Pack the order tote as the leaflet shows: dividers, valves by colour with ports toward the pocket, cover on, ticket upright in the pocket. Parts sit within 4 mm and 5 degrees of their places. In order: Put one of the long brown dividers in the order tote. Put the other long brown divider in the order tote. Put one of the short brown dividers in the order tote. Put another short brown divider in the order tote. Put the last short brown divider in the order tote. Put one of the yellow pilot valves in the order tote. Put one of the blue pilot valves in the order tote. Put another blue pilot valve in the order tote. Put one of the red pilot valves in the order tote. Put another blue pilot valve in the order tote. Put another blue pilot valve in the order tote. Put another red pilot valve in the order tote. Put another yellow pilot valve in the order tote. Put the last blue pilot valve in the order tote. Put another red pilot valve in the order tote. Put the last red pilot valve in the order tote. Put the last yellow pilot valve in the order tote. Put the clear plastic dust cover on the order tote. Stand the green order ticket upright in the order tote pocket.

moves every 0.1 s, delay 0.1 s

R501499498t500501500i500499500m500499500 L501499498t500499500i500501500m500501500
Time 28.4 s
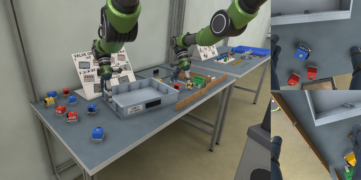C524 R567599494500600500465500594126t500425646i512574647m488574647e590513434 L464599456500600500535500406126t500575645i512426647m488426647e486513396

R502500500504500501500t500509500i500491500m500491500 L498500498503500501500t500491500i500509500m500509500
R505500502509500503500t500512500i500488500m500488500 L495501497509501504500t500488500i500512500m500512500
R515500504515499505500t500511500i500489500m500489500 L489500491515503507500t500489500i500511500m500511500
R528500504519499506500t500510499i500490499m500490499 L484497482520505509500t500489500i500511500m500511500
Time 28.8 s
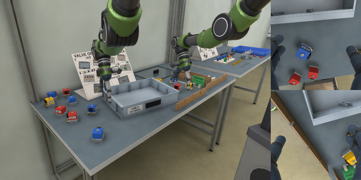C524 R570600496496599511465488593107t500437646i512561647m488561647e593519428 L461600455495599511533512406108t500563646i512438647m488438647e488519389

R540500507518498505500t500511500i500489500m500489500 L475495477520507510500t500489500i500511500m500511500
R550501517511498502500t500511500i500489500m500489500 L459495479513510509500t500489500i500511500m500511500
R557501526503498499500t500512500i500488500m500488500 L445496482504512508500t500489500i500511500m500511500
R562503524498499497500t500511500i500489500m500489500 L438497479497513506500t500489500i500511500m500511500
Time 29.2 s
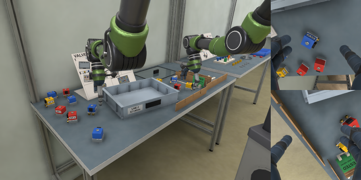C524 R584600501493597523463476590084t500449646i512550647m488550647e601526422 L449598449489596526522528406085t500552646i512449647m488449647e489529374

R565503514497499496500t500511500i500489500m500489500 L442498470493514504500t500489500i500511500m500511500
R569503500t500511500i500488500m500488500 L452497454492514504500t500489500i500512500m500512500
R572501489500499497500t500512500i500488500m500488500 L461495440493514504500t500489500i500512500m500512500
R574501482t500512500i500488500m500488500 L469495430493514503500t500488500i500512500m500512500
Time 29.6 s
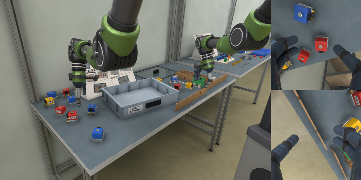C524 R607601504496598520462480590058t500462646i512537647m488537647e609526423 L431598436488597520504521402059t500539646i512463647m488463647e485530370

R573501477500499497500t500512500i500488500m500488500 L475495427492513502500t500498500i500502500m500502500
R571502476498500498500t500513500i500488500m500488500 L480497427490512500500t500489498i500508499m500508499
R568503474497500498500t500513500i500487500m500487500 L484498428490511499500t500496500i500504500m500504500
R567504471496501498500t500506499i500496499m500496499 L489498428490509497500t500489497i500509498m500509498
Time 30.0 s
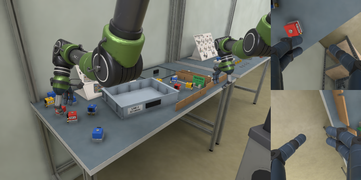C524 R632602495498598519461482590029t500477646i512523647m488523647e618529416 L423596411490599513489512401041t500529645i512471647m488471647e488535357

R565503466496501499500t500502500i500498500m500498500 L494498426490508496500t500500501i500501500m500501500
R564503461495502500500t500505499i500496499m500496499 L498497425491507495500t500501500
R562502457495502501500t500514495i500489497m500489497 L500497424492508495500
R560503454495502501500t500502500i500496500m500496500 L499497424495509495500
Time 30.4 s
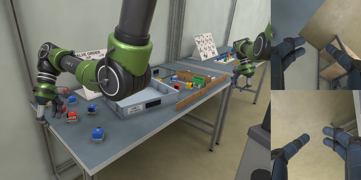C524 R655603483497599514462487592017t500484645i512517646m488517646e624532410 L421595386497600503480503402039t500528645i512472646m488472646e493538347

R558503454496502501500t500506498i500495499m500495499 L497497424496511497500
R555503457497502501500t500494503i500503502m500503502 L495497425498512498500
R551502463 L495496425498513500500
R541502472 L497496425499513500500
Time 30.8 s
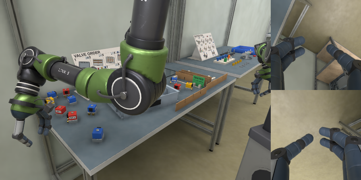C524 R674604468496599510464489593014t500484645i512516646m488516646e630533404 L419594360501600501467501406040t500529645i512472646m488472646e502540338

R530501479 L500496426499512501500
R517501488t500499500 L502497429500511501500
L504497436500509501500
L504498448499507501500
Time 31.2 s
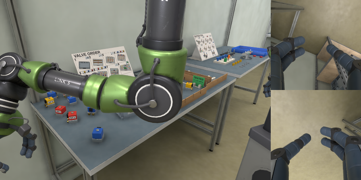C524 R682605463496599510465489593018t500482646i512517647m488517647e632533402 L420593335501600501454501411040t500529645i512472646m488472646e512540334

R500499499 L504498463
L502499479499502501500
hold
hold
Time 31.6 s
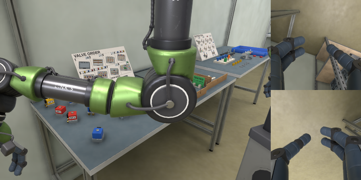C524 R682605463496599510465490593018t500482646i512517647m488517647e632533402 L421593326500600500451500413040t500529645i512472646m488472646e515540334

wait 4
R500499498 L500500498
hold
hold
hold
B501499501
L499500499 B504494505
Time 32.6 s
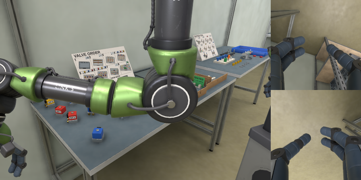C524 R682605463496599510465490593018t500482646i512517647m488517647e632533402 L421593325500600500451500413040t500529645i512472646m488472646e515540334

B510485513
B517475521
B523467528
B528459534
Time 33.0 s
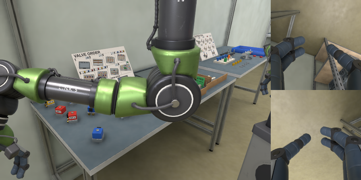C524 R680604477496599510459489591018t500482646i512517647m488517647e634533415 L427593326500600500456500410040t500529645i512472646m488472646e522540340

R502502503 B532453540
B536449544
B538447547
B539446547
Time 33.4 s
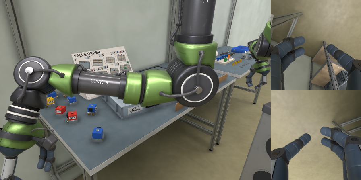C524 R677605509495599509449489586018t500482646i512517647m488517647e638533445 L442592330500600500466500406040t500529645i512472646m488472646e536540356

B538447547
B537449545
B534452542
B530457536
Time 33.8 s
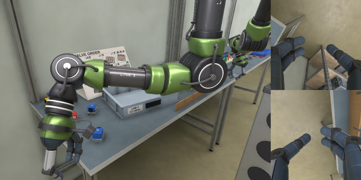C524 R667605546494599508438490578018t500482646i512517647m488517647e637533476 L459592336500600500480500402040t500529645i512472646m488472646e548540374

B524465530
B519473524
B512481517
B506491508
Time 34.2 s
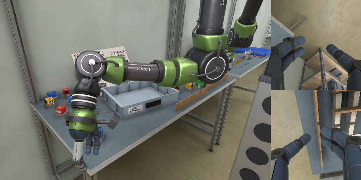C524 R657605569493599507431490572018t500482646i512517647m488517647e634534493 L469592342500600500488500401040t500529645i512472646m488472646e553540385

hold
hold
hold
hold
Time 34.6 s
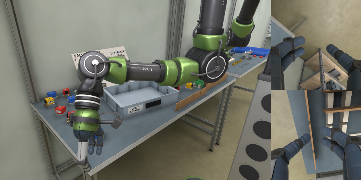C524 R657604569493599508431490572018t500482646i512517647m488517647e634533494 L469593341500600500489500401040t500529645i512472646m488472646e553540386

hold
R506507502
R511512501500501500500
R510518499
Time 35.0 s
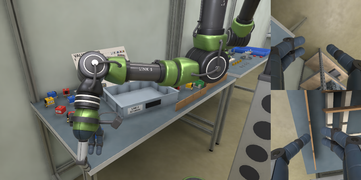C524 R659607570493599507431490572018t500482646i512517647m488517647e635533495 L469593342500600500489500401040t500529645i512472646m488472646e553540386

R506522498
R502526499
R501526499
R500522499
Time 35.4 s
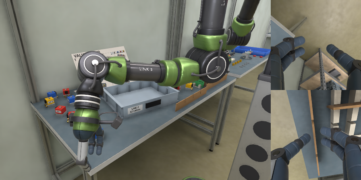C524 R660614570493599507432490572018t500482646i512517647m488517647e636532498 L470593341500600500489500401040t500529645i512472646m488472646e553540386

R500515499
hold
R500503499
R500500499
